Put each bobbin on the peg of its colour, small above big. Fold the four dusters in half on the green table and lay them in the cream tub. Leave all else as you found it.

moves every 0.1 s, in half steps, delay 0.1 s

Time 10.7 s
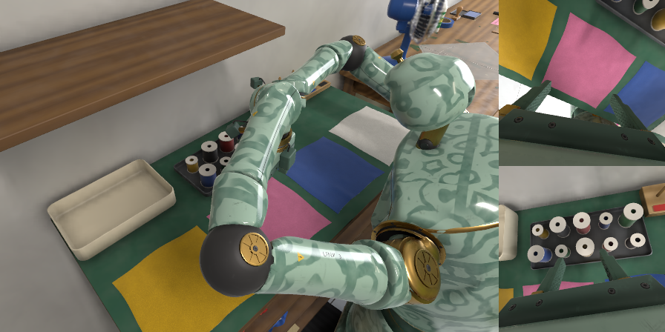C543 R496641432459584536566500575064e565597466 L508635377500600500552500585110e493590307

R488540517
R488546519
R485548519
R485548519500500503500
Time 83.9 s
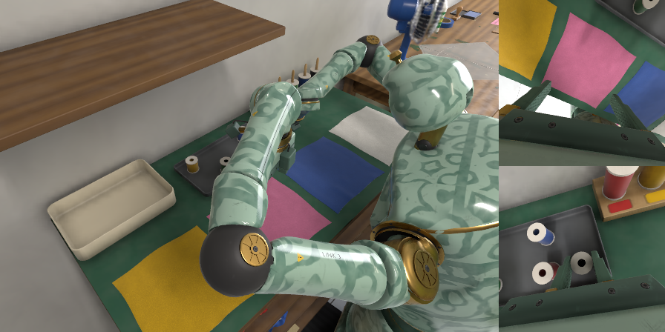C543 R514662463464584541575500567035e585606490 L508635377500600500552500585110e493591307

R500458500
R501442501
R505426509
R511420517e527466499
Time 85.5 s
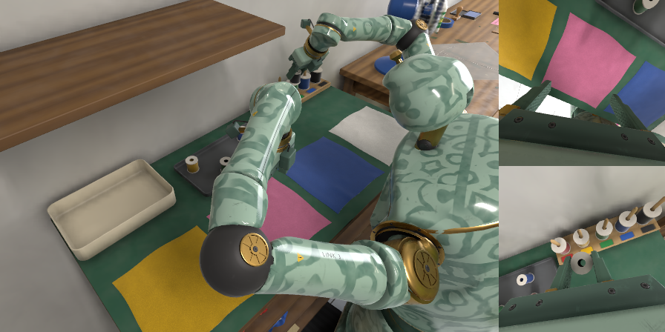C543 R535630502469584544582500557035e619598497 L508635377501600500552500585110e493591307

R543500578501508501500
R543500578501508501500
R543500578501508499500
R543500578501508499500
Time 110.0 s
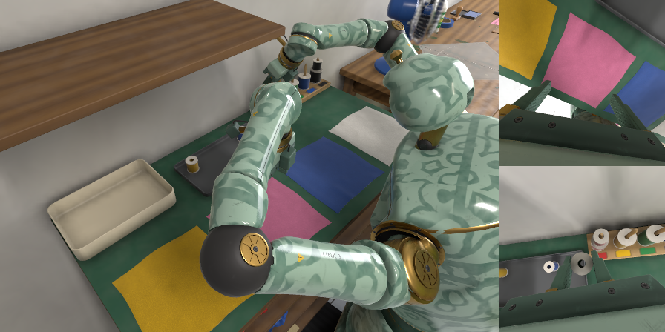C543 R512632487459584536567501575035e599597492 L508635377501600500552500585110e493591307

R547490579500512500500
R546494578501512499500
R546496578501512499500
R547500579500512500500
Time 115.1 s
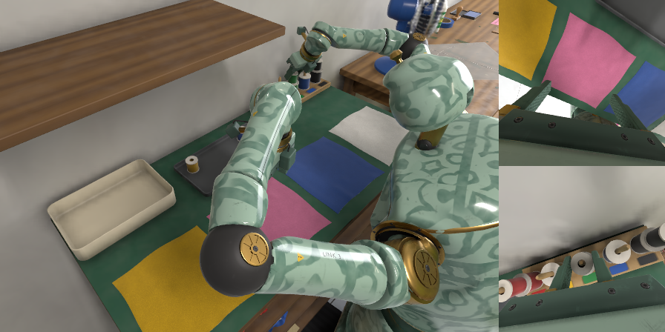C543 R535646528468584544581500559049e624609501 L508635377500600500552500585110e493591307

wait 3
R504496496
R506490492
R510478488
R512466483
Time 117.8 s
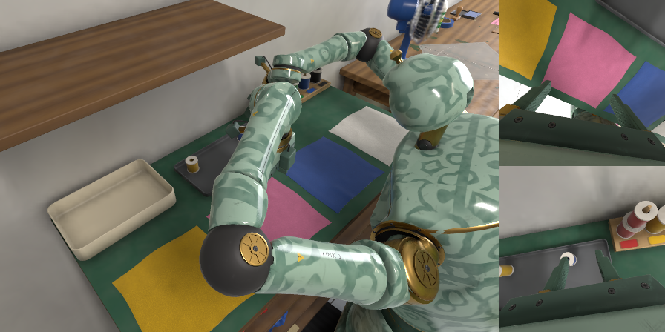C543 R498645468460584537568499573050e581599484 L508635377500600500552500585110e493591307

R471556478499496501500
R482562498
R487556512
R490544512
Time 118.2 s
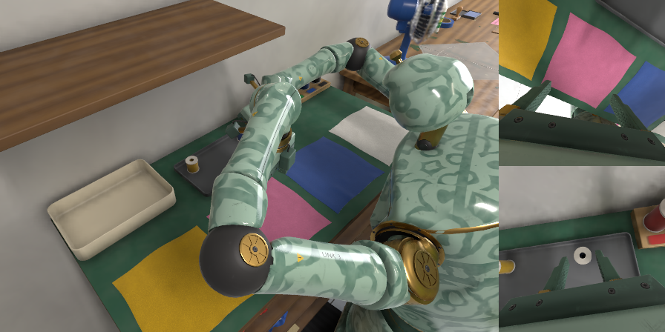C543 R491656462459584536566500575050e574605481 L508635377500600500552500585110e493591307

R491526508
R496516504
hold
hold
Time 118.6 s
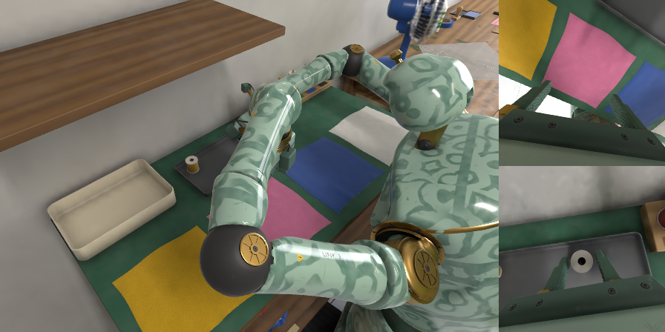C543 R489663464459584536566500575050e573610481 L508635377500600500552500585110e493591307

hold
R500496503500500500496
R500494503
R500494503500500500496
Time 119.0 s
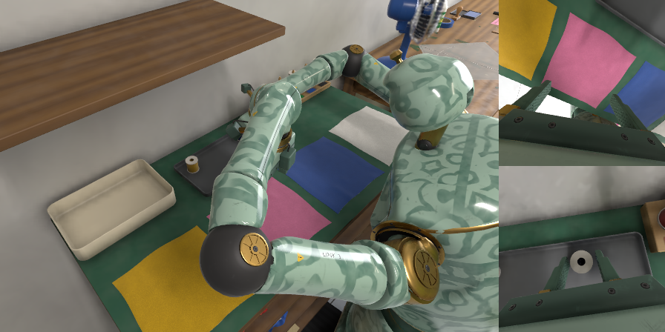C543 R489663464459584536566500575046e573610482 L508635377500600500552500585110e493591307

hold
R501498499500500500496
hold
R501498499500500500496
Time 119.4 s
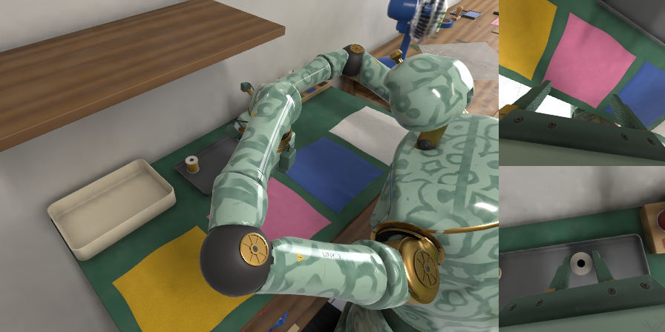C543 R489662465459584536566500575038e573610482 L508635377501600500552500585110e493591307

hold
R500498500501500501496
hold
R501498499500500500500
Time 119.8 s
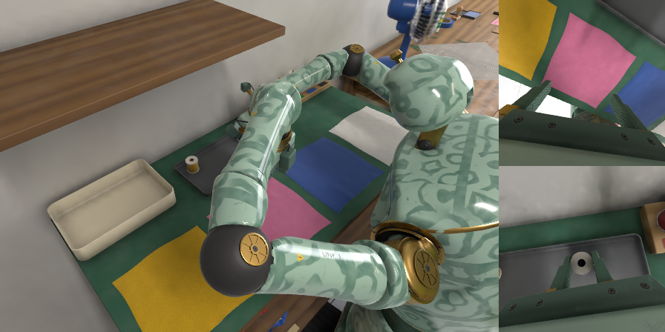C543 R489662465459584536566500575035e573610482 L508635377501600500552500585110e493591307

hold
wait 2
R501490499
R501478499
R500456500
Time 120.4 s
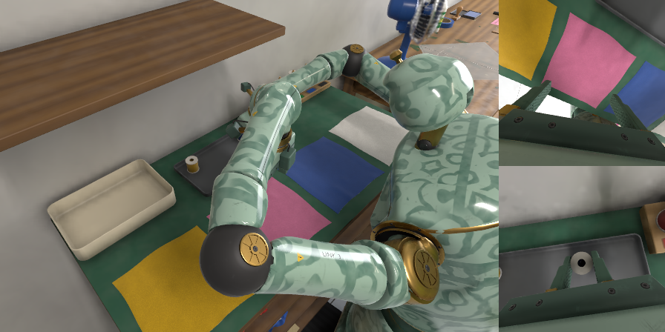C543 R489662465459584536566500575035e573609481 L508635377501600500552500585110e493591307

R501438501
R508424509
R516418520500502500500
R531428539500506500500e538470517
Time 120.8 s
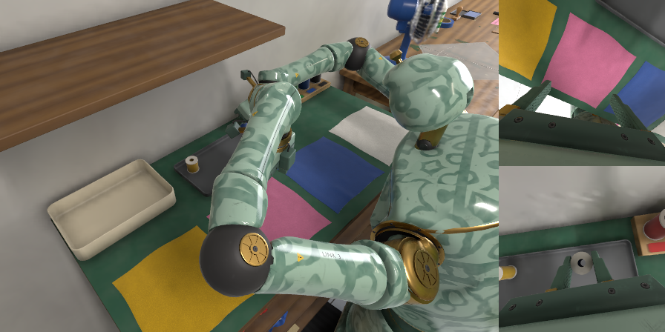C543 R490650465459584536566500575035e575603481 L508635377501600500552500585110e493591307

R542444554500508500500
R549454564500508500500
R553456565500508500500
R555460567501508499500
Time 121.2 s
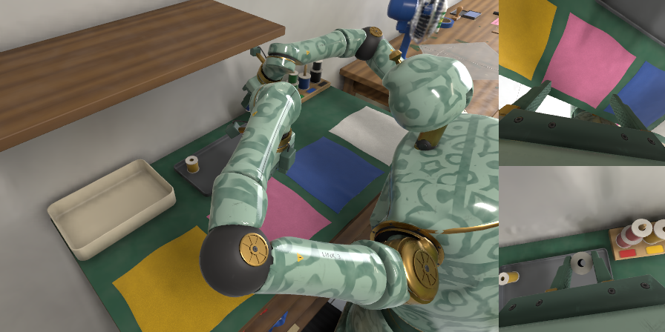C543 R497638476460584538569500572035e584598485 L508635377501600500552500585110e493591307

R556466568501510499500
R555474569500510500500
R556480571500510500500
R557488572500510500500
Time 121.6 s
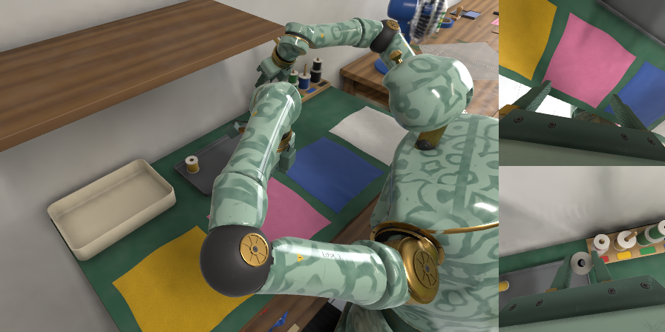C543 R509631489462584540573500568035e596595491 L508635377501600500552500585110e493591307

R559494571500510500500
R559500571501508499500
R560500572501508499500
R560500572500510500500
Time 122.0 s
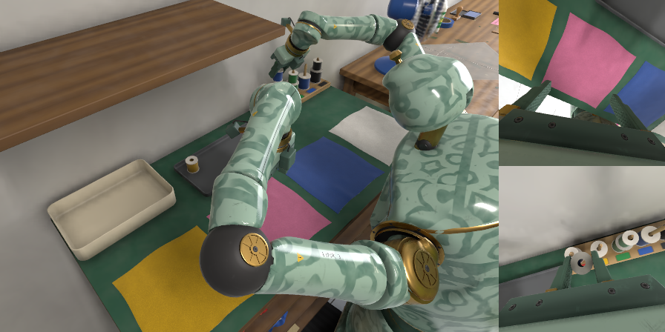C543 R521630504465584542577500564035e609597495 L508635377501600500552500585110e493591307

R560500572500510500500
R557500572500510500500
R557500572500510500500
R559500571501508499500
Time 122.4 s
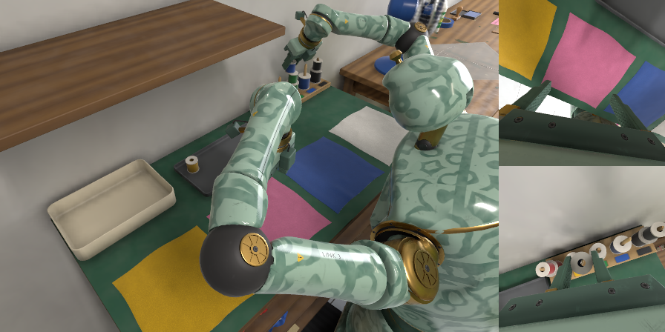C543 R533630520468584544581500558035e620601498 L508635377501600500552500585110e493591307

R559500571501508499500
R553500565500508500500
R545500556500508500500
R533500538
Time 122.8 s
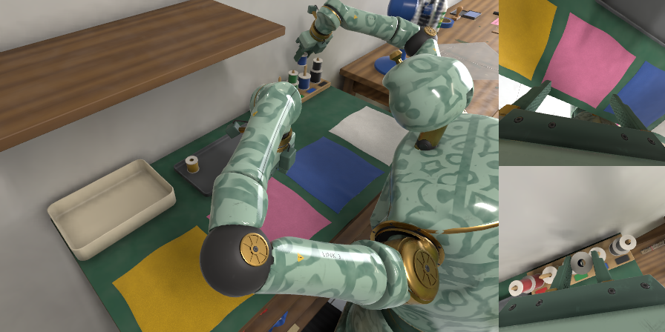C543 R544631534471584546584500554035e629604500 L508635377501600500552500585110e493591307

R522498523500504500500
R510498510
R503498503
hold
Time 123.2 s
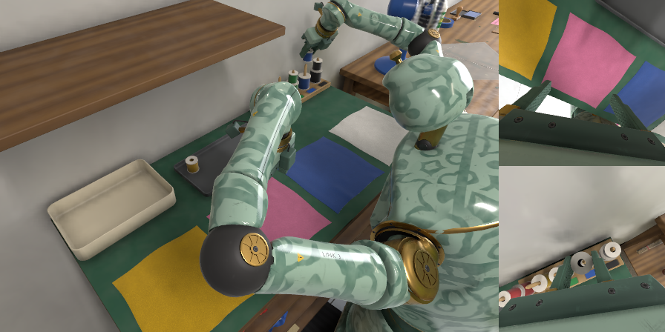C543 R549631540472584547586501551035e632606500 L508635377500600500552500585110e493591307

hold
R501500499
R499504499
R499508499
R499510499
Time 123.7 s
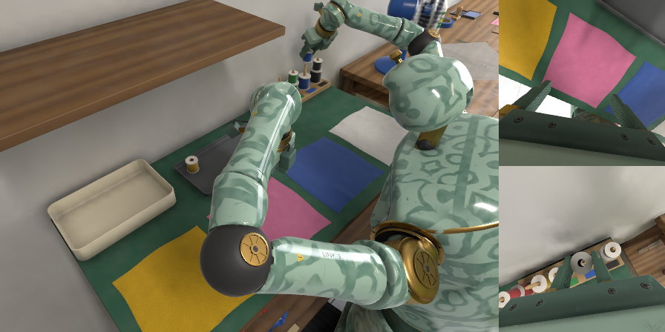C543 R549632540472584547586500551035e632606500 L508635377500600500552500585110e493591307

R499510499
R500510500
R501510499
R501510499
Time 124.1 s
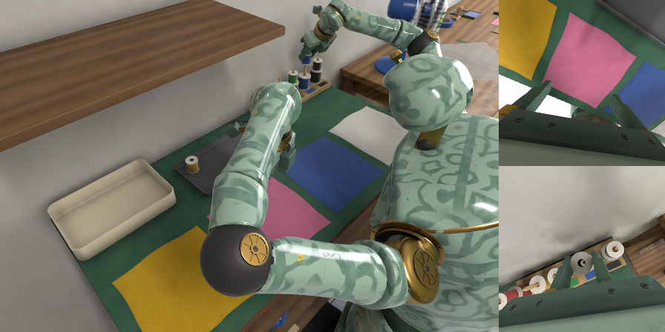C543 R549634540472584547586500551035e632607500 L508635377500600500552500585110e493591307

R501510499
R501512499
R501512499
R501510499
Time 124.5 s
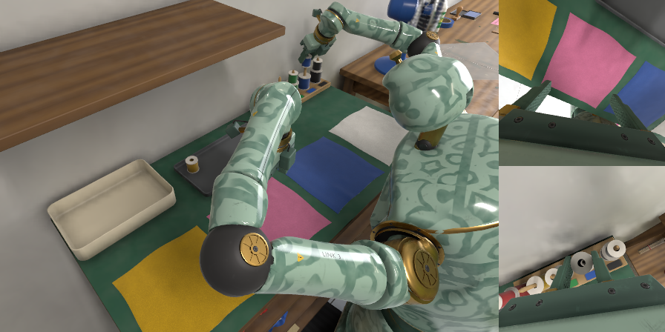C543 R549637540472584547586500551035e632608500 L508635377500600500552500585110e493591307

R501510499
R501510499
R501510499
R500510500
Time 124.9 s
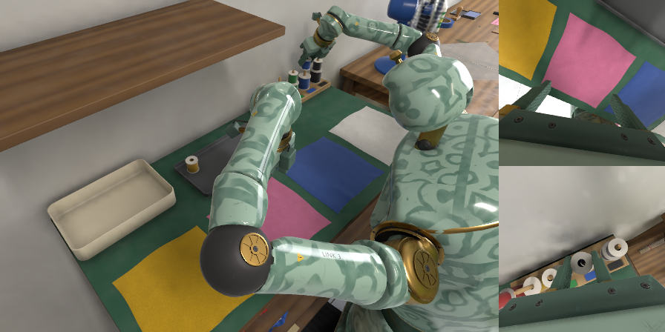C543 R549639540472584547586500551035e633609501 L508635377500600500552500585110e493591307

R500510500
R501510499
R501510499
R501510499
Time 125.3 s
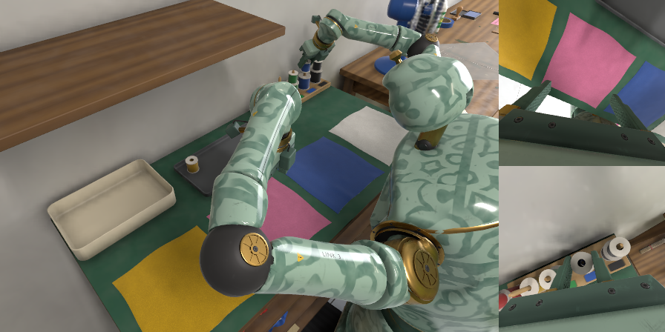C543 R549641540472584547586500551035e633610501 L508635377500600500552500585110e493591307

R501510499
R501510499
R501510499
R501510499
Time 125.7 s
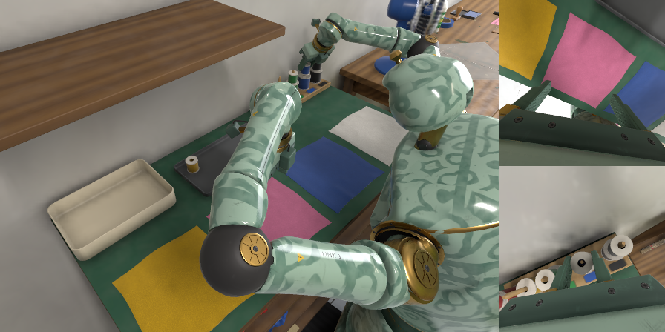C543 R549644540472584547586500551035e633611501 L508635377500600500552500585110e493591307

R501510499
R501508499
R501504499
hold
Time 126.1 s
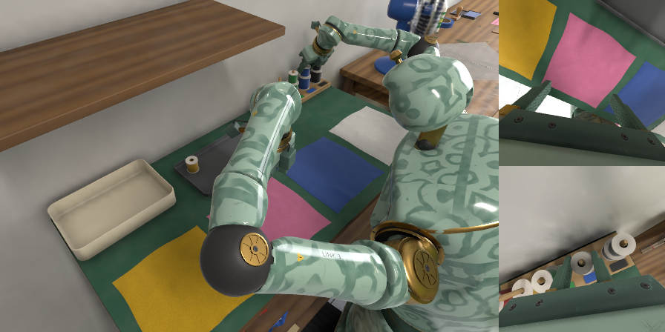C543 R549646540472584547586500551035e634612501 L508635377500600500552500585110e493591307

hold
R501502499500500500513
hold
hold
hold
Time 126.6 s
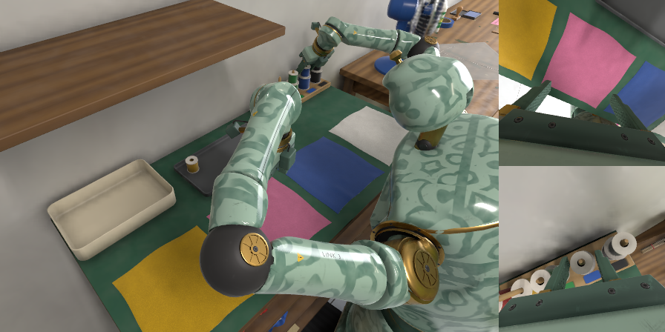C543 R549647540472584547586500551048e634612501 L508635377501600500552500585110e493591307

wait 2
R503492497500500500504
R504486493
R507476487
R510468482
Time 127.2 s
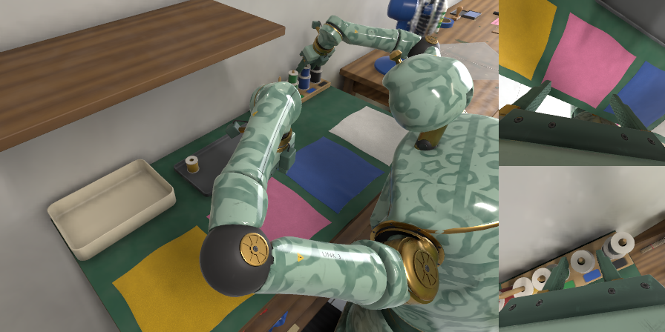C543 R549645539472584547586500551052e634612501 L508635377500600500552500585110e493591307

R515454475
R515448466
R501452455501496499500
R483464444501492499500
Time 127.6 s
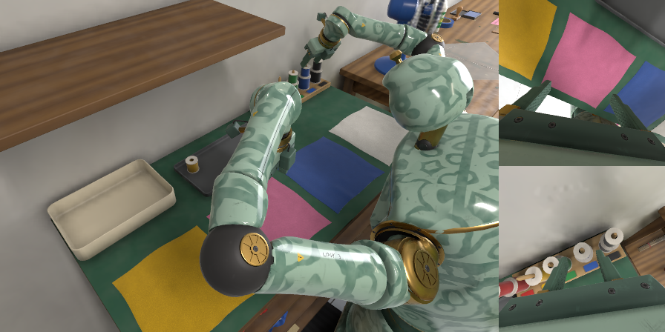C543 R552636534472584547586501551052e636609500 L508635377500600500552500585110e493591307

R462484439500488500500
R449500438499486501500
R444508438499484499500
R444506438500484500500
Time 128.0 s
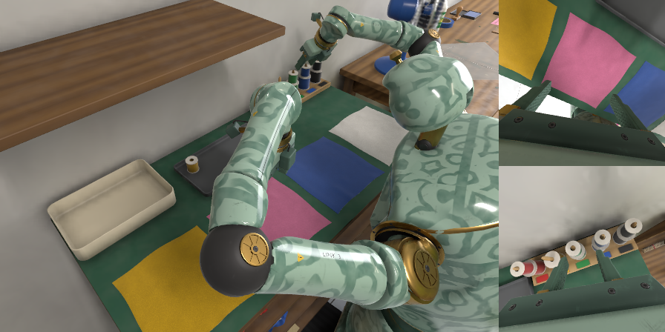C543 R544633521468584544581500558052e632606500 L508635377500600500552500585110e493591307

R445508436500484500500
R445508436499484501500
R444508438499484501500
R444506438500484500500
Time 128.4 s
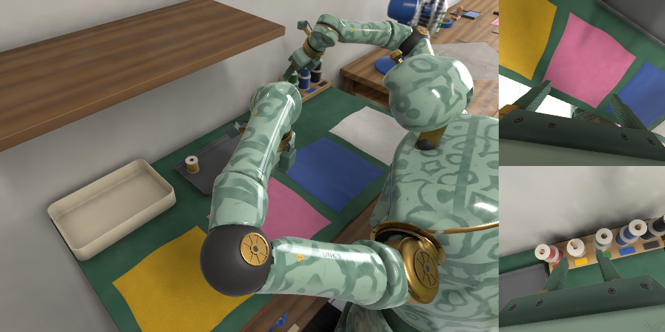C543 R532635508463584540574500567052e622603499 L508635377500600500552500585110e493591307

R444506438500484500500
R444508435500484500500
R445508436499486501500
R444506438499484501500
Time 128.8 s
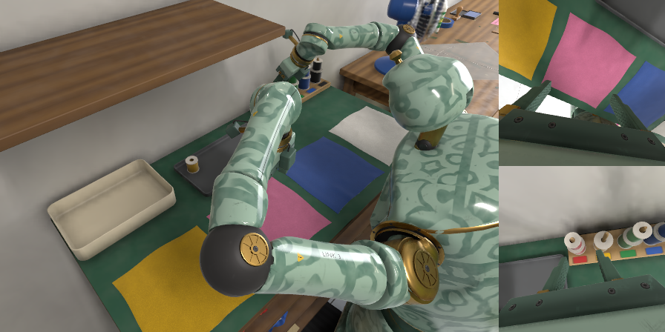C543 R520637495459584536566499575052e611601498 L508635377500600500552500585110e493591307

R444508438500484500500
R445508436500484500500
R445508436500484500500
R447506438499484501500
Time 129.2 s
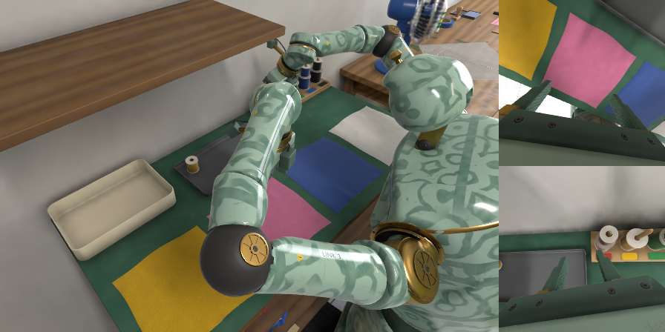C543 R508639482456584531557499582052e599600494 L508635377500600500552500585110e493591307

R445506436500484503500
R445506436501486501500
R444506438500486500500
R445506436500484500500
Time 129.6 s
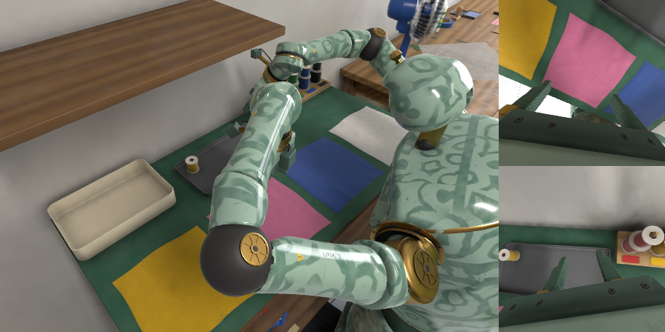C543 R496640469453584527548499587052e587600488 L508635377500600500552500585110e493591307

R445508436500484500500
R445506436500484503500
R447506438500484503500
R447506438500484500500
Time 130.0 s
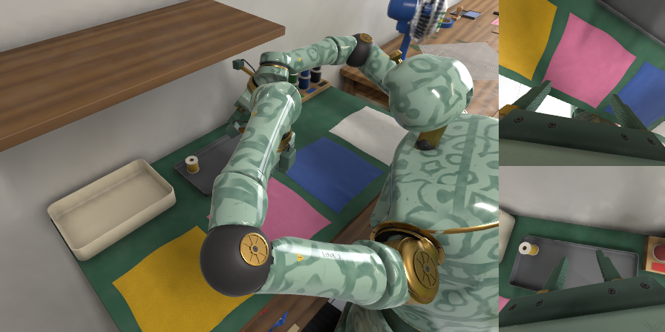C543 R484642456450584521538500592052e575601480 L508635377500600500552500585110e493591307

R445506436500484500500
R445506436499484501500
R445508436500486503500
R447506438501484501500
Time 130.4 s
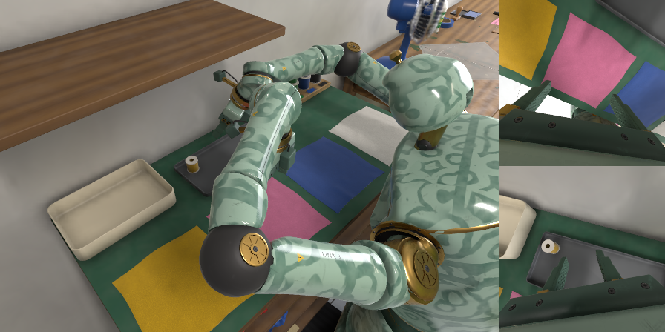C543 R472644443448584515528500596052e565603470 L508635377500600500552500585110e493591307

R448508436500482500500
R449510441499480501500
R453524448500486503500
R459540459
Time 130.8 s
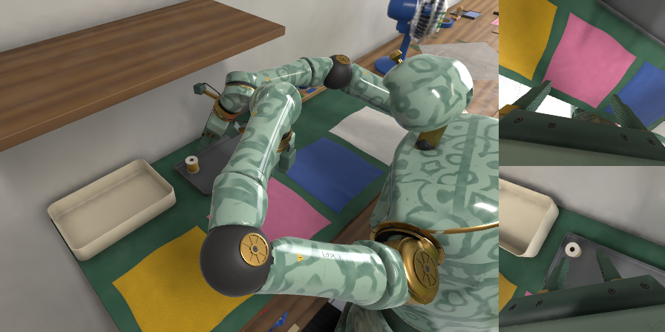C543 R461646431447584508515500599052e556607458 L508635377500600500552500585110e493591307

R468554478501498501500
R478558494
R483552502
R486540502
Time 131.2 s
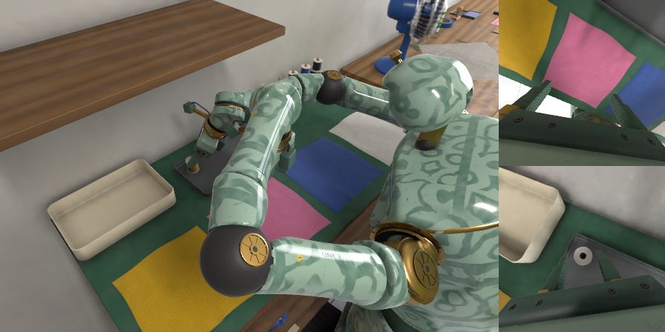C543 R455657427446584508514499599052e551614450 L508635377500600500552500585110e493591307

R489526503
R493514501
hold
R500500500
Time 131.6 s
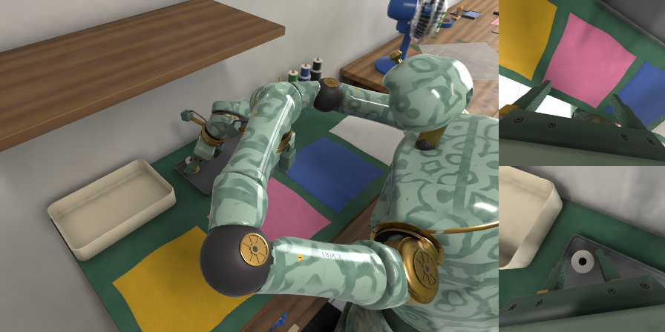C543 R453663427446584508514499599052e550618448 L508635377500600500552500585110e493591307

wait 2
R501496501500500500496
R500494503
R500494503500500500496
hold
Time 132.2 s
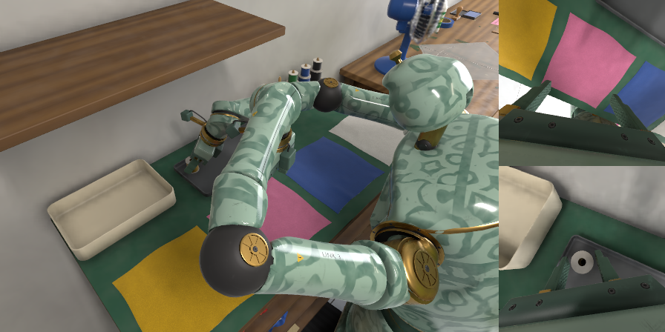C543 R452663428446584508514499599048e550618448 L508635377501600500552500585110e493591307

R501498501500500500496
hold
R501498499500500500496
R501498499
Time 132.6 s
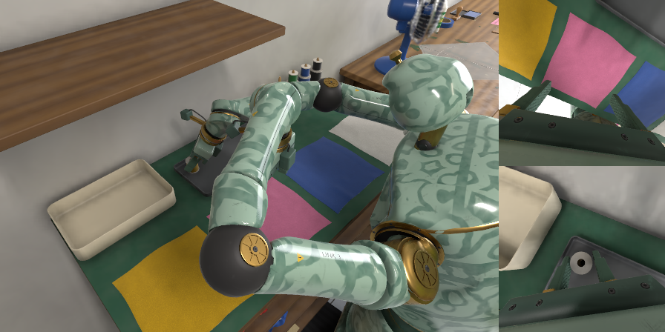C543 R452662428446584508514499599040e550618448 L508635377501600500552500585110e493591307

R501498499500500500496
hold
R501498499500500500496
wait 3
R501488501
R501476501
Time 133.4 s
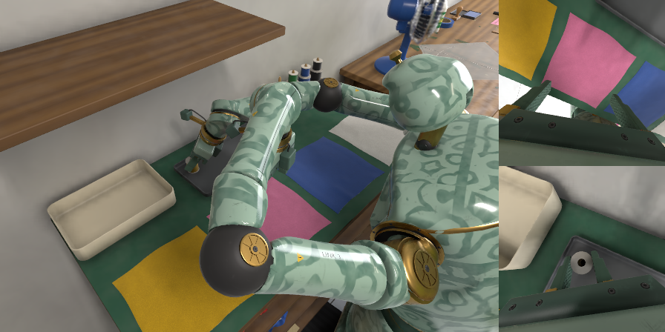C543 R452662428447584508514499599035e550618447 L508635377501600500552500585110e493591307

R501456501
R503438500
R510426510
R521424525500504500500
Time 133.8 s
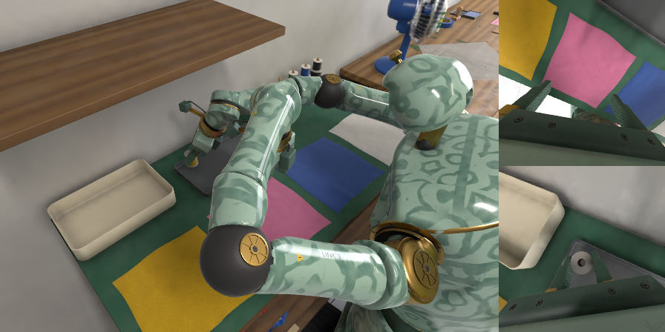C543 R452654428446584508514499599035e550614446 L508635377501600500552500585110e493591307

R538442546500512500500
R551464562500518500500
R557478572500518500500e542484579
R560482575500518500500e545488576
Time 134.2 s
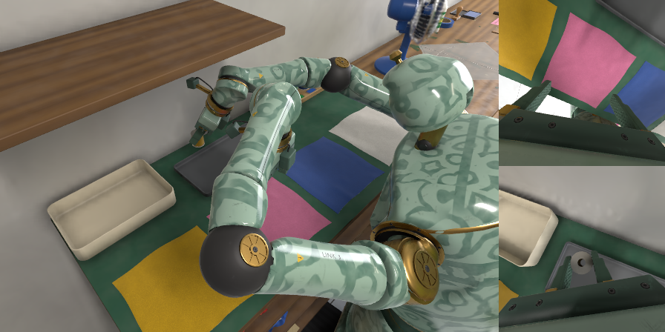C543 R459642436447584512521499598035e555605455 L508635377501600500552500585110e493591307

R560484575500518500500e549484569
R560484575500520500500
R560484575499518499500
R560482575499518499500
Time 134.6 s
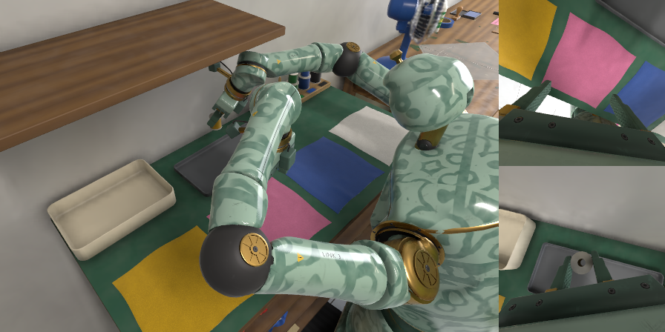C543 R471639452448583519533500594035e565602470 L508635377501600500552500585110e493591307

R560482575500518497500
R562482574501518499500
R562482574500518500500
R560482575500520500500
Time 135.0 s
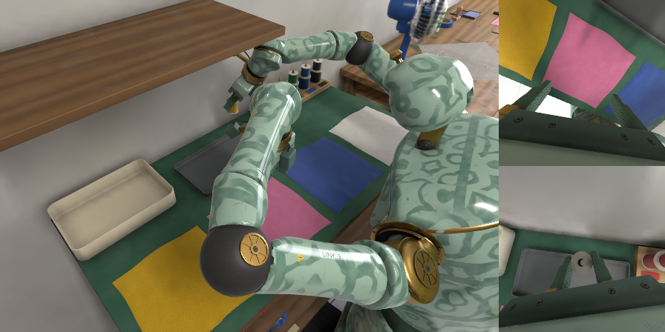C543 R484635467451584525545500589035e576599480 L508635377501600500552500585110e493591307

R560482575500520500500
R560482572501518499500
R562484574501520499500
R560488575500520500500
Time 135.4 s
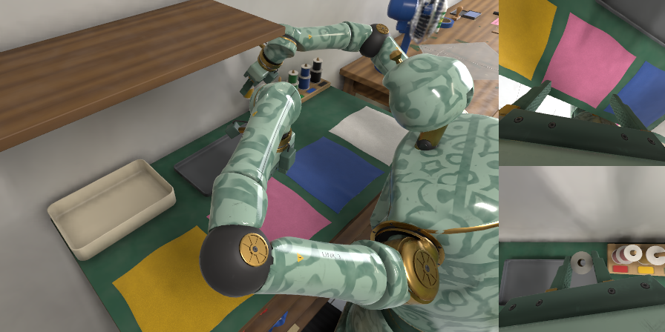C543 R496632483454583531556500583035e589597488 L508635377501600500552500585110e493591307

R560492575500518500500
R562496574499516499500
R560498572500516500500
R560500572500518500500
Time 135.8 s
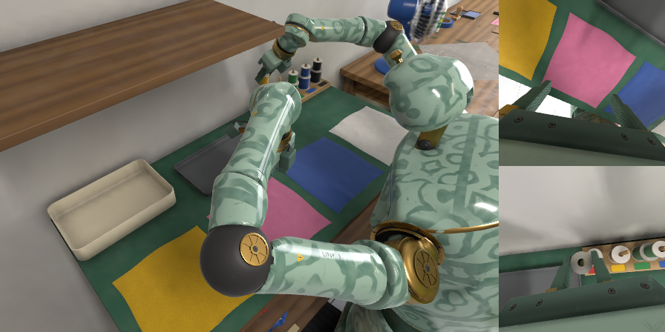C543 R509630498459584536567500575035e600597493 L508635377501600500552500585110e493591307

R556504565501518499500
R548502557501514499500
R536502541500510500500
R522500526500508500500
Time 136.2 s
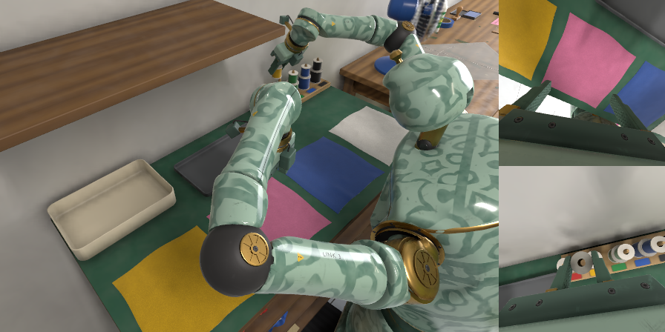C543 R520631512464584541575500567035e610599496 L508635377501600500552500585110e493591307

R510500510
R503498503
hold
hold
